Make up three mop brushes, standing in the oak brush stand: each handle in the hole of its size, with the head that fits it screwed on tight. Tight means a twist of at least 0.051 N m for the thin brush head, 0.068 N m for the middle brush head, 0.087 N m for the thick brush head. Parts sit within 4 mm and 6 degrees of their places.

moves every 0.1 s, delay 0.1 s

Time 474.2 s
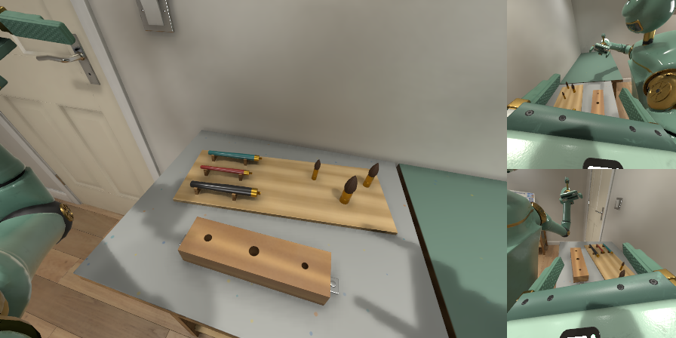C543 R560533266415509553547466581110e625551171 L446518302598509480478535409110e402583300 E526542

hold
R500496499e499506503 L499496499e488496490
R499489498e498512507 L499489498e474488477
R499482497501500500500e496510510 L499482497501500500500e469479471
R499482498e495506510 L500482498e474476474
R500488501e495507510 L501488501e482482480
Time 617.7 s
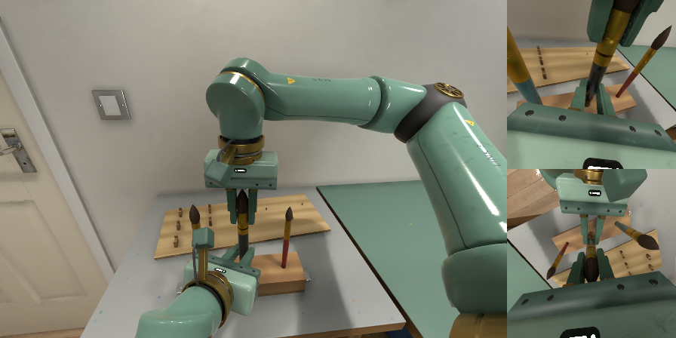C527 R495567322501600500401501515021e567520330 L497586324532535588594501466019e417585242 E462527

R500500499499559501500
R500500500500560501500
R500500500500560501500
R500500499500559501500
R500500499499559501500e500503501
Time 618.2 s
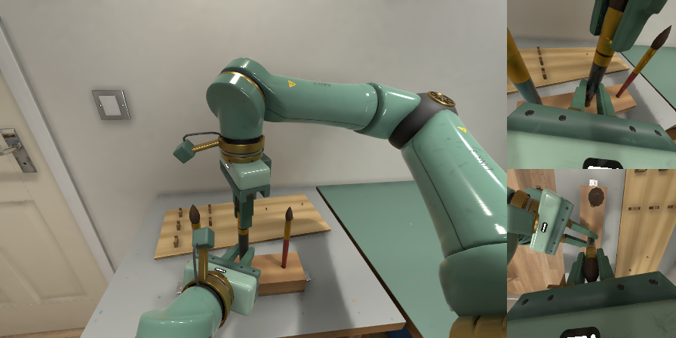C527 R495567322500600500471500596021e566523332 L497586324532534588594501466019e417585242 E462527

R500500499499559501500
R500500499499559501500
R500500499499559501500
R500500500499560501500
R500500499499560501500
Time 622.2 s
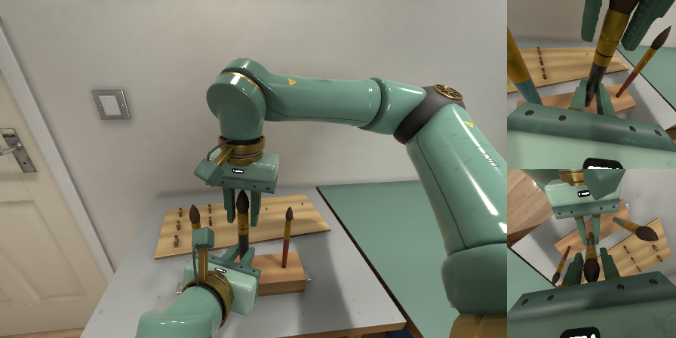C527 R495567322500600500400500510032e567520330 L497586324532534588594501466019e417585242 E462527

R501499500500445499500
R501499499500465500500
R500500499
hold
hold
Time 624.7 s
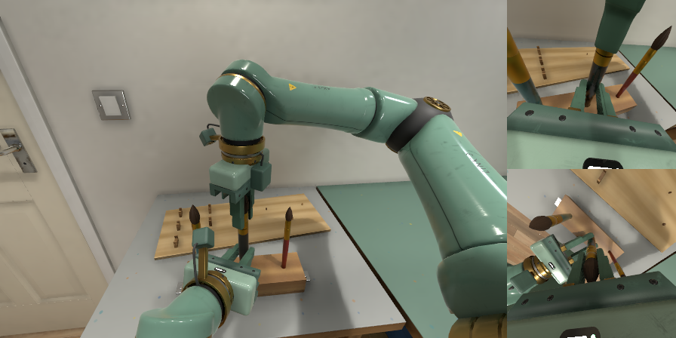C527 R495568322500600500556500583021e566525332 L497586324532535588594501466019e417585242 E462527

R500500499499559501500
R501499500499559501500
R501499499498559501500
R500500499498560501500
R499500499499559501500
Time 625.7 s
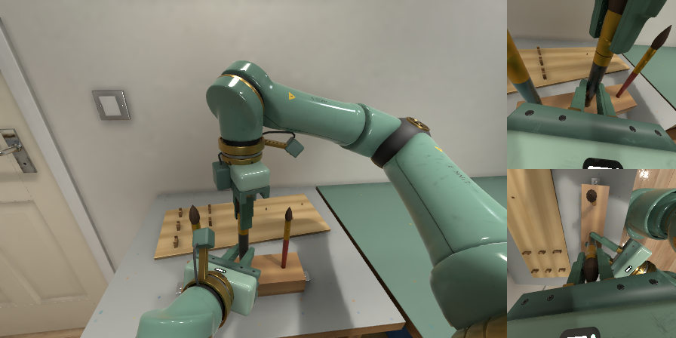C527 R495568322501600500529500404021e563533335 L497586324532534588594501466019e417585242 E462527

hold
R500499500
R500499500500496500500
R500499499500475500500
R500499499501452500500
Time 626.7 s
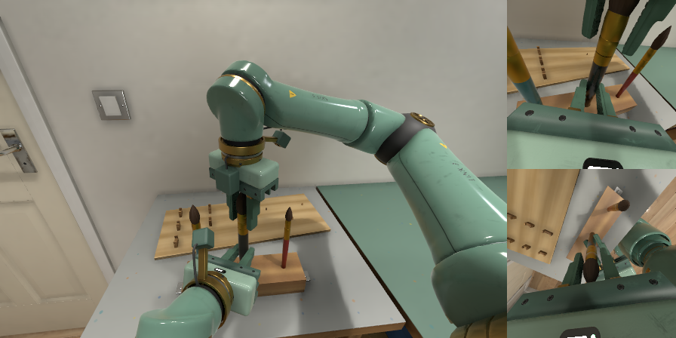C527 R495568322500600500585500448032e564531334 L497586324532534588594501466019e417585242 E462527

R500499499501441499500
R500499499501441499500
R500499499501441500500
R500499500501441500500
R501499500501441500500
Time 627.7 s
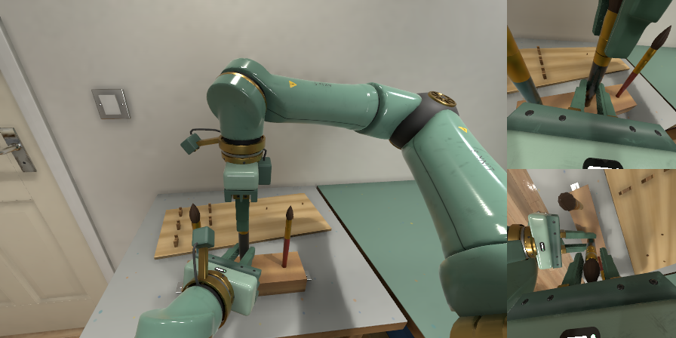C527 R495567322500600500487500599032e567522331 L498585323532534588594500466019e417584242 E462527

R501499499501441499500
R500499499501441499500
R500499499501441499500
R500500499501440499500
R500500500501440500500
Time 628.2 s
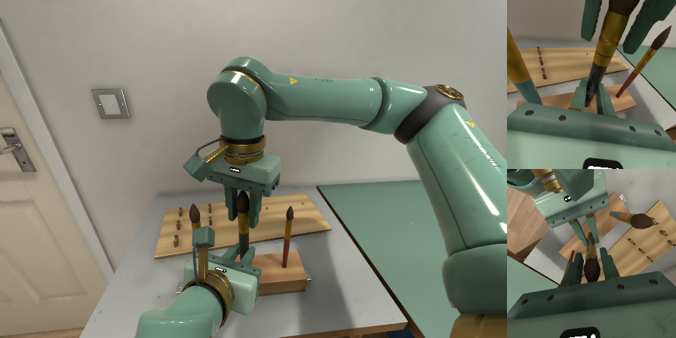C527 R495567322500600500405500532032e567520330 L498585323532534588594501466019e417584242 E462527

R500499500500441499500e501492497
R500499499501445499500
R500499499501466500500
R501500499500488500500
hold
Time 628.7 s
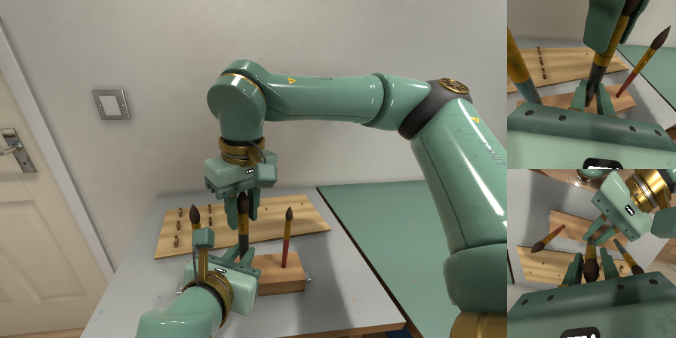C527 R495567322500600500420500440032e567518329 L497586324532534588594501466019e417585242 E462527

hold
R500499499500500500481
hold
R500500500
hold
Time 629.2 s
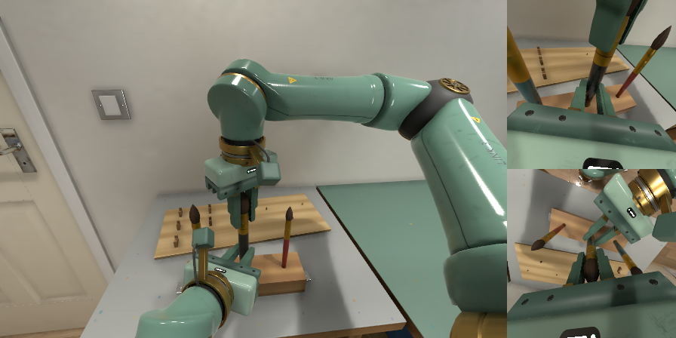C527 R495567322500600500421500438021e567518329 L497586324532534588594501466019e417585242 E462527

R500500500500504500500
R500500500500525500500
R500500500500548500500
R500500499499558501500
R500500499499559501500
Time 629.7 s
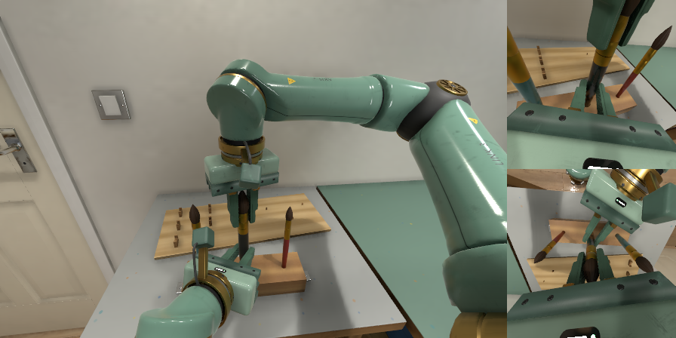C527 R495568322500600500404500471021e567518330 L497586324532535588594500466019e417585242 E462527

R500500499499559501500
R500500500499559501500
R500500500499559502500
R500500500499559502500
R500500499500559502500e502504501
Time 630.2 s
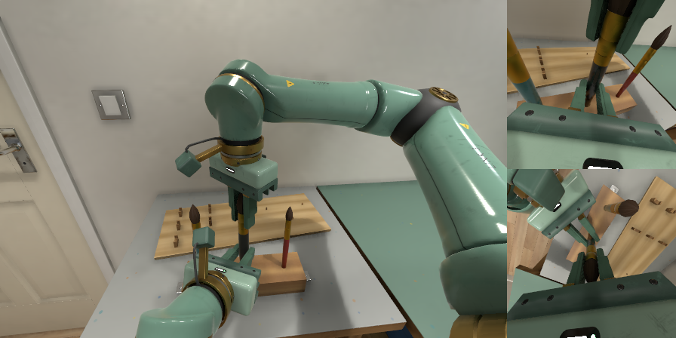C527 R495568322501600500432501573021e566521331 L497586324532535588594501466019e417584242 E462527

R500500500500559502500
R500500500500560501500
R500500500500560501500
R500500499500559501500
R500500499500559501500
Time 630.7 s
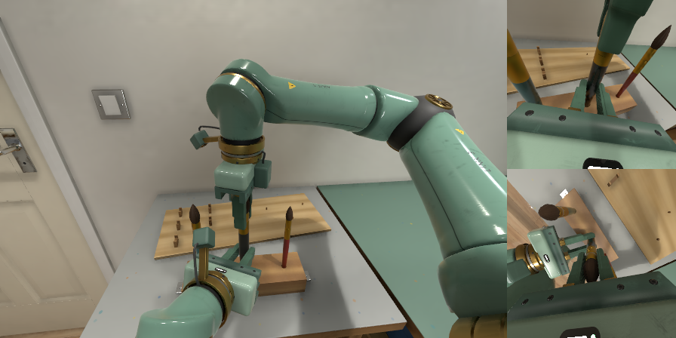C527 R495567322500600500537500593021e566524332 L497586324532534588594501466019e417584242 E462527

R500500499499559501500
R500500499499560501500
R500500499499559501500
R500500499499559501500
R500500499499559501500e499504501
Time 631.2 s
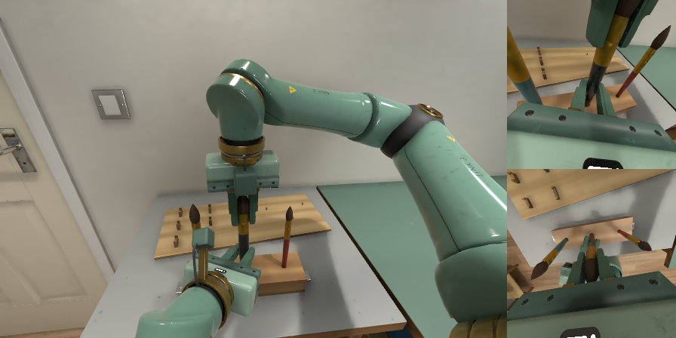C527 R495567322501600500600499507021e565528333 L497586323532534588594501466019e417585242 E462527

R500500499499559501500
R500500499500555501500
R500500500500549501500
R500500501500539501500
R500500500500529501500
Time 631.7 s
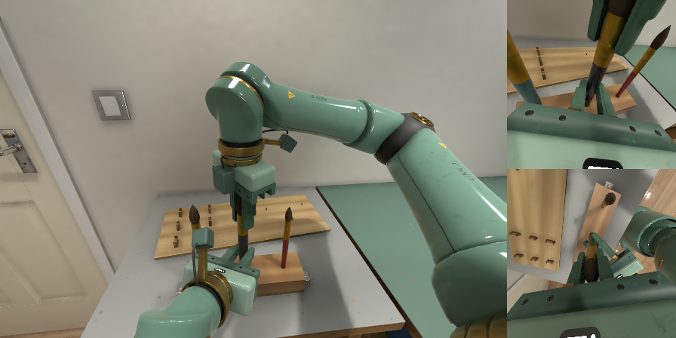C527 R495568322501600500557499418021e564531334 L497586324533535588594501465019e417584242 E462527

R500500500500520501500
R499500500500514501500
R499500500500510501500
R500500500501507501500
R500500500501504501500
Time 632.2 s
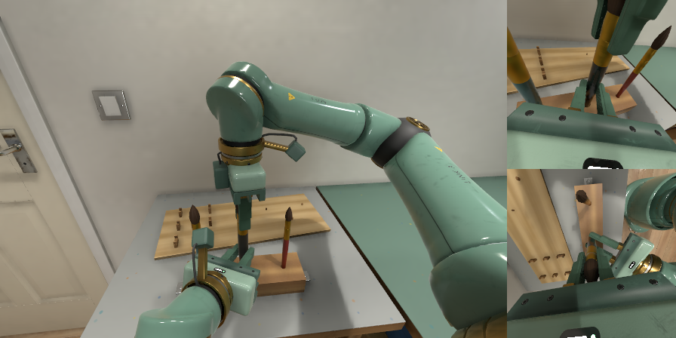C527 R495568322501600499525499403021e563533335 L497586324532534588594501465019e417585242 E462527

hold
hold
R500500500501501500520
hold
hold
hold
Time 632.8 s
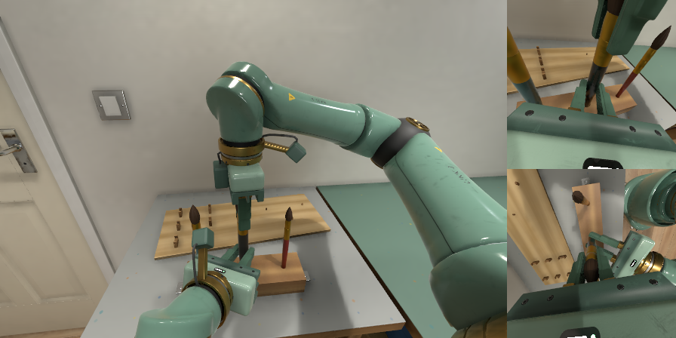C527 R495568322501600500521500402021e563533335 L497586324532534588594501465019e417585242 E462527

hold
hold
R500497499500498501500
R500494499500494500500
R500487499500487500500
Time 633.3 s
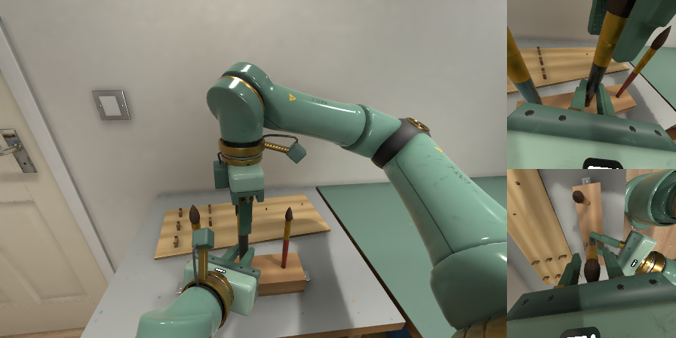C527 R495568322500600500522500402041e564533335 L497586324532534588594501466019e417585242 E462527

R500478499500478500500
R501470499501470500500 L500499500500500500509
R501466500501465500500
R504467502501462499500 L500499499500500500514
R509472505501461499500 L500500499500500500513
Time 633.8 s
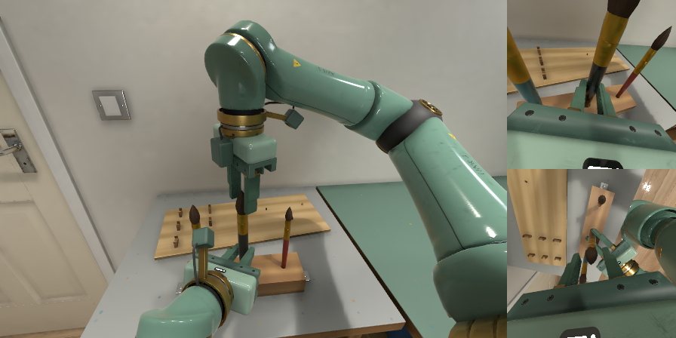C527 R495555322500600500562500422041e563524332 L497586324532534588594501466019e417585242 E462527

R517479510501461499500 L499500495
R524486517501460500500 L497500490
R527492519501462500500 L495499483
R527494518501465499500 L492499476
R521495514501472499500 L489499474
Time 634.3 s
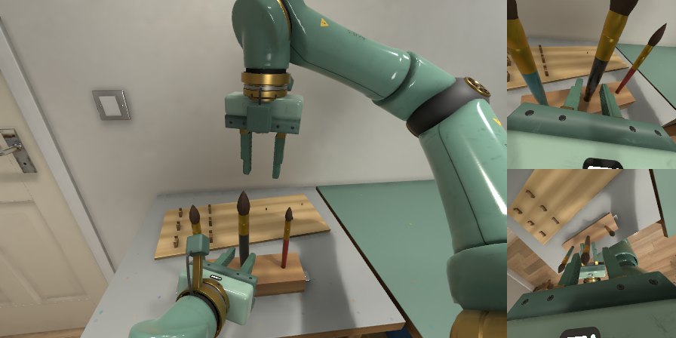C527 R505545329499600500599501484041e573517327 L496586320532534588594501466032e415586240 E462527

R513497509501482499500 L487499478
R507499505500491499500 L481498485
R503499502500497500500 L472496491e476496482
L463494493
L459494493
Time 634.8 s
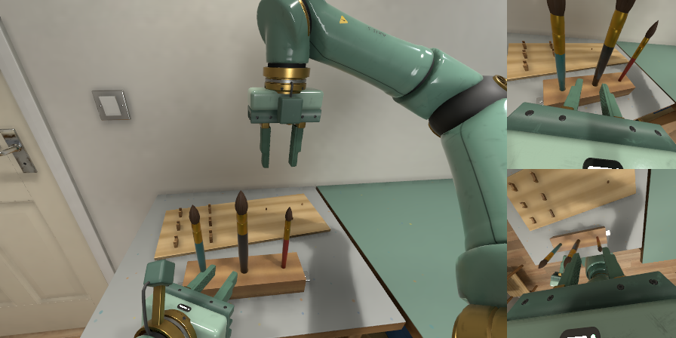C527 R511544334500600500599500514041e578516325 L486585310532534588594500466032e405586231 E462527

L458493494
L460494494
L468495496
L480496497
L490498498
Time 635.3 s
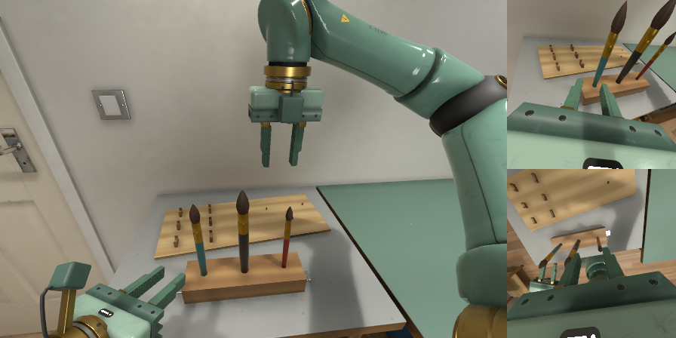C527 R512544334500600500599500514041e578516325 L465582307532535588594500466032e390577216 E462527

hold
hold
hold
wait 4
R501500498500497500500 L501500500
R502501497500493500497
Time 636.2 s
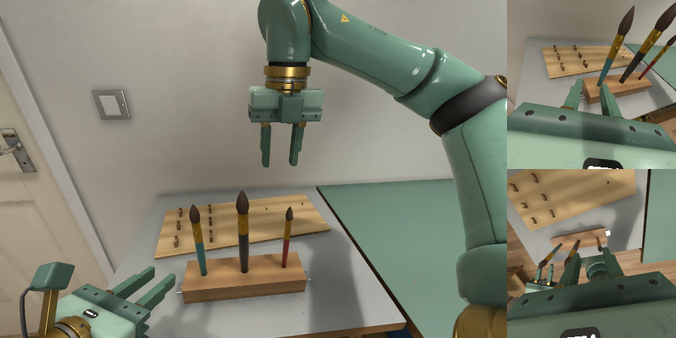C527 R512544334500600500599500514041e578516325 L462582306532535588594501466032e388576214 E462527

R504503495500485500500
R505505492501477500500
R506507490501471499500
R507508489500468499500
R508508489500468500500
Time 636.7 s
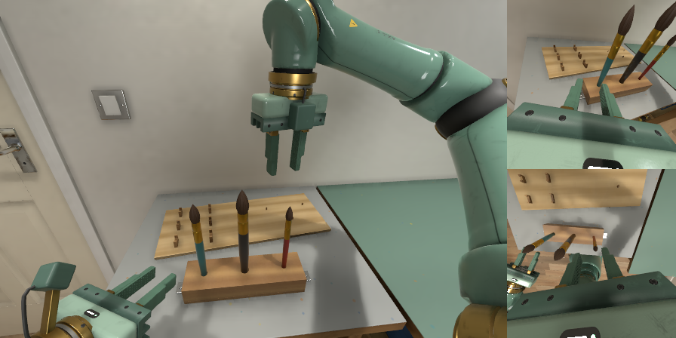C527 R514546331500600500589500546038e581517324 L463582306532535588594501466032e388576214 E462527

R508509490500470500497
R506512492500475500500
R504516494500481500500
R502518496500490500500
R501518498500496500500
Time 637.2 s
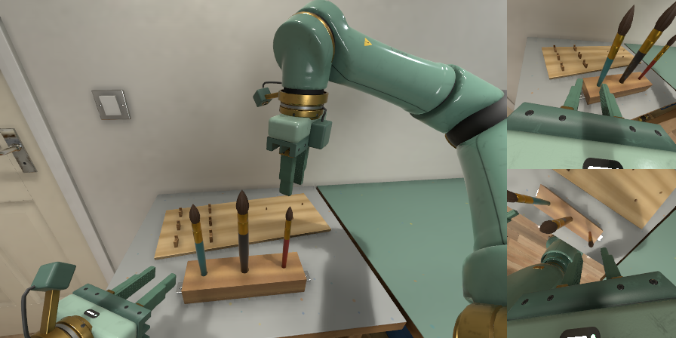C527 R517553326500600500555500584035e586521324 L463582306532535588594501466032e388576214 E462527

R500513499
R500508500
hold
L500500499
hold
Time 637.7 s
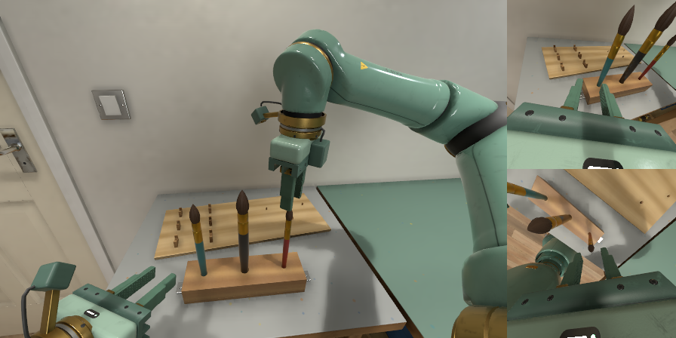C527 R517559326500600500552500586035e587524324 L463582306532535588594501466032e388576214 E462527

hold
hold
R500506499500500500496
R500514498500500500490
R500522498
R500525498
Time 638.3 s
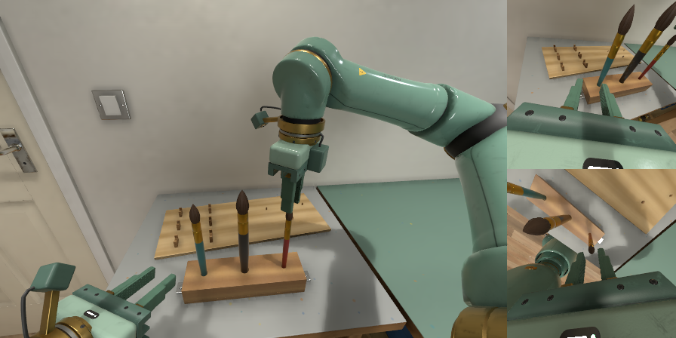C527 R517562326500600500552500585025e587526324 L463582306532535588594501466032e388576214 E462527

R499520498
R499512497e501500499
R499505497e501498499
R499500497
R498499497
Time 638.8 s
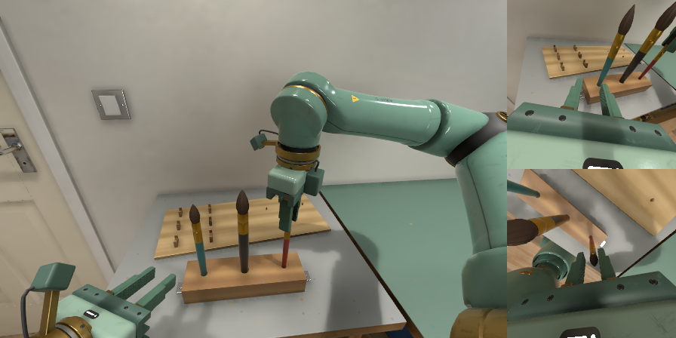C527 R517571325500600500552500586025e588529325 L463582306532535588594501466032e388576214 E462527

R498500497
R499500497
R500499498500500500508
hold
hold
